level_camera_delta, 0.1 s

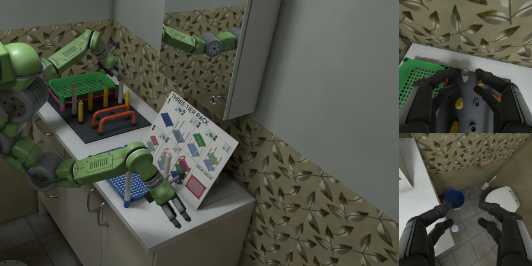R 81 1001 1049, 61 79 -7, 23 -26 -94, 49, tips 19 -32 146, 18 33 147, -18 32 147, -18 -33 147. L -252 953 1896, 39 79 46, 76 0 -65, 33, tips 19 25 147, 18 -25 147, -18 -25 147, -18 25 147. Base. Camera 1142, 8 54 84, 99 -14 0

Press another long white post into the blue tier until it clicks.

R500501500500500500501t500500500i500500500m500500500r500500500 L503524504500500500488t500497499i500506499m500505498r500494498 B500500500
